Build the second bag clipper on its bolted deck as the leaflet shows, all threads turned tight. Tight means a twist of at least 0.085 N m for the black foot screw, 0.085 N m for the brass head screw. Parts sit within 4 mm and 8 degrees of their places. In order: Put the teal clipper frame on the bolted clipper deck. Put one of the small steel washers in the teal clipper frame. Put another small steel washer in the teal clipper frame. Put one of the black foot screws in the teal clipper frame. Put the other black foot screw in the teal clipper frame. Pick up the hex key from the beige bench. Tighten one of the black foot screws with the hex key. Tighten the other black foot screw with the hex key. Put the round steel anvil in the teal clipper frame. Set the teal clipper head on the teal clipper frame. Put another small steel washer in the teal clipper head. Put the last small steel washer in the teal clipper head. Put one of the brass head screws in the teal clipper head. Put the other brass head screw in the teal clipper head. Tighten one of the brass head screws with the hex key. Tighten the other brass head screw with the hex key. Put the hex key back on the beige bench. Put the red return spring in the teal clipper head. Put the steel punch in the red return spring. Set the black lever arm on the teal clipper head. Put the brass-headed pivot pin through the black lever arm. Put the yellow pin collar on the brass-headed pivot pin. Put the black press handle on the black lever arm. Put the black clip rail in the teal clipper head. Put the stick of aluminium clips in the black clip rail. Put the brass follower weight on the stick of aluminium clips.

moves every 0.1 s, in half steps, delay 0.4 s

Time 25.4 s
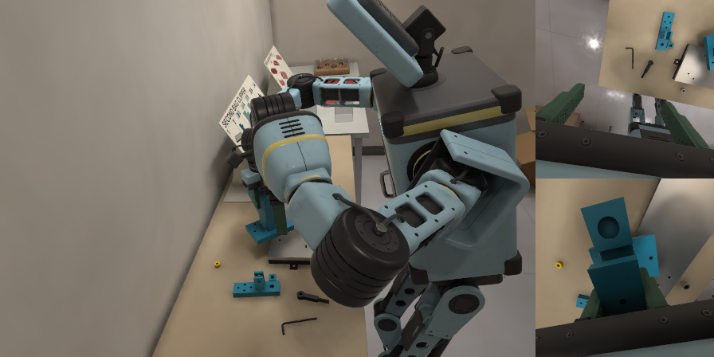C531 R481671501499600500589501545040e521607567 L497618413500600500515500599110e520586343

R508520496e498512496
Re498502499
hold
R501488498499500502500
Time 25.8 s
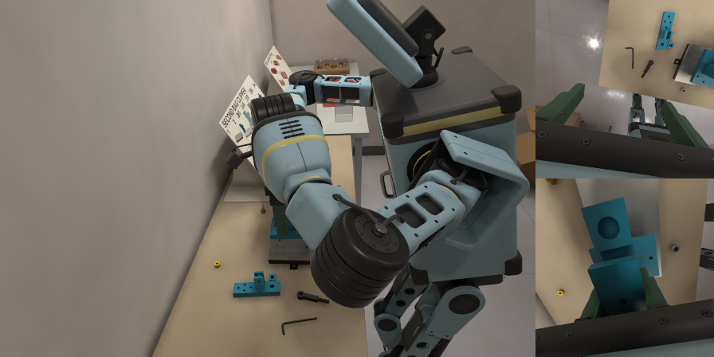C531 R502670496499600500599501486040e522606569 L497618413501600500515500599110e520586343

hold
hold
R500496500
R500502500
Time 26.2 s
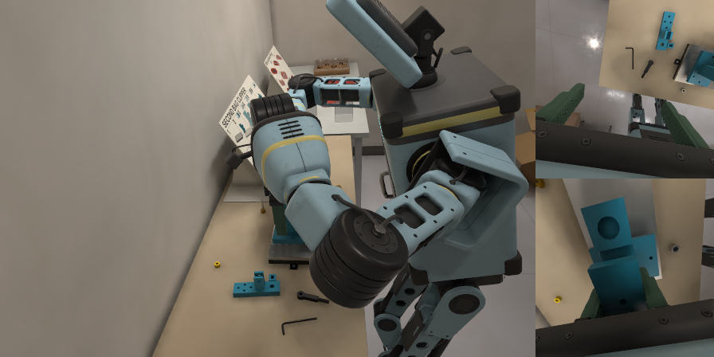C531 R502674496500600500599500484040e522608569 L497618413501600500515500599110e520586343

R503506500
R503508500
R502506501
R500502500
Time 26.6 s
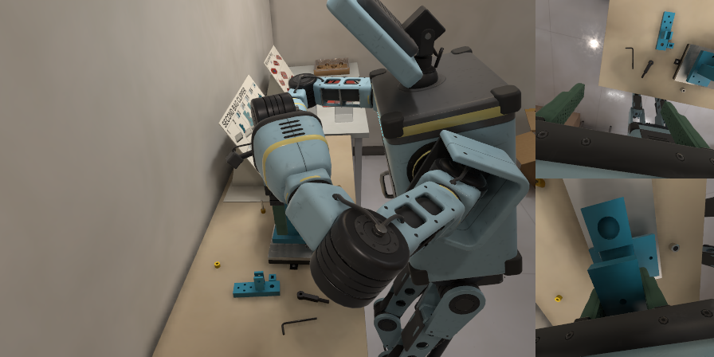C531 R502674495499600499599500484040e522609569 L497618413501600500515500599110e520586343

hold
R501492498
hold
hold
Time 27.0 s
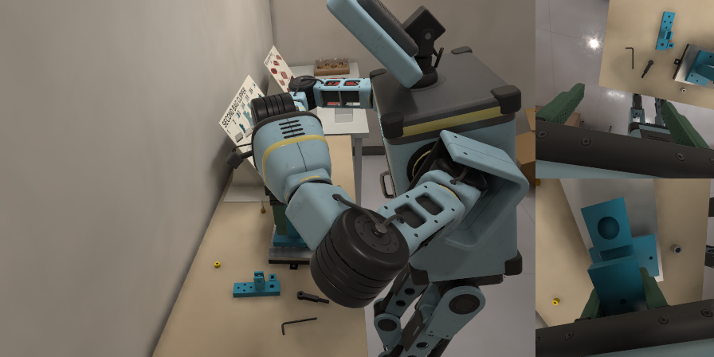C531 R503677496499600499599500484040e522611569 L497618413501600500515500599110e520586343

R502496501
R502500501
R501502498
R501498498
R500496500
R500494500
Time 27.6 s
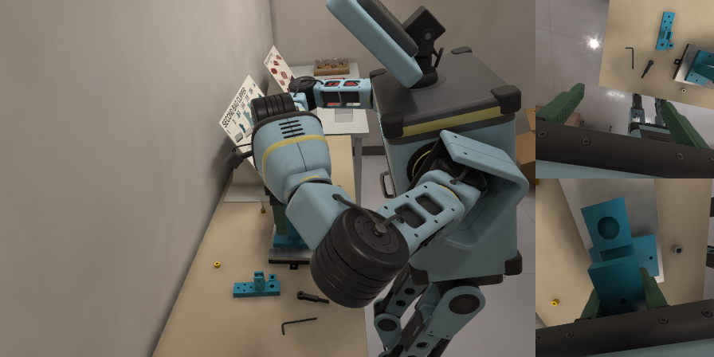C531 R503678496500600499599500484040e522611569 L497618413501600500515500599110e520586343

hold
hold
R500504500500502500516
hold
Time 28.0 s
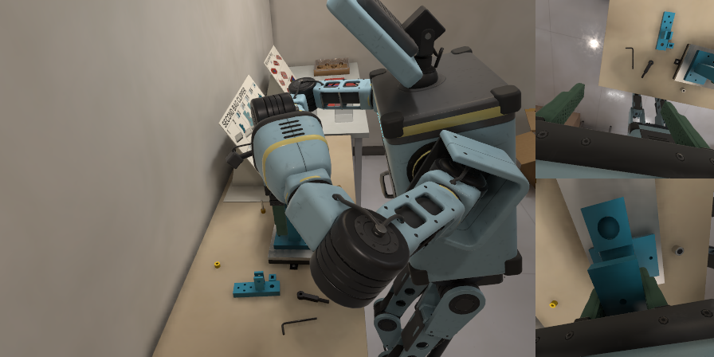C531 R503680496500600499599500484040e522612569 L497618413501600500515500599110e520586343

hold
hold
R502500501
hold
hold
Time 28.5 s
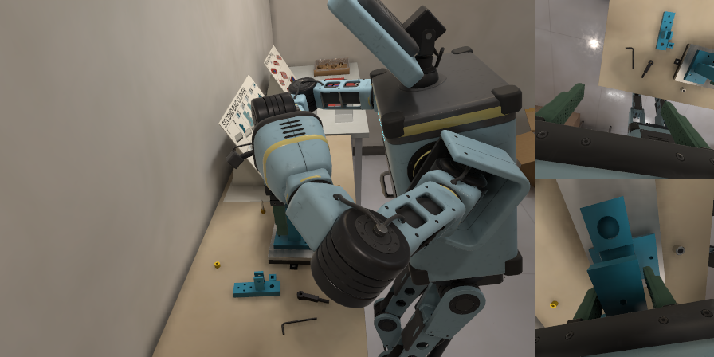C531 R503680495499600499599500483052e522612569 L497618413500600500515500599110e520586343

hold
R500476500
R500452500e500466503
R499430502
R500422507
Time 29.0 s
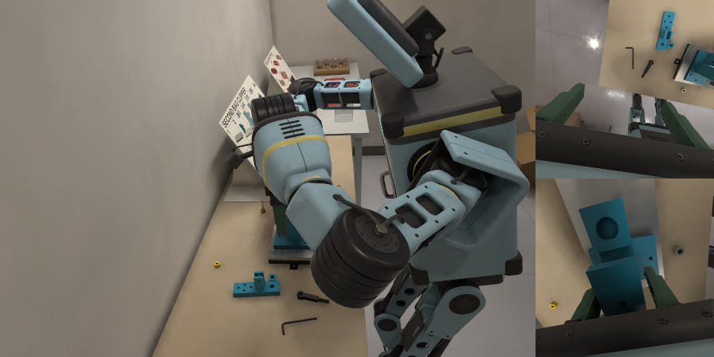C531 R503680496500600499599500483056e522612569 L497618413501600500515500599110e520586343

R503432532
R507456563
R509492590
R508522602500498500462
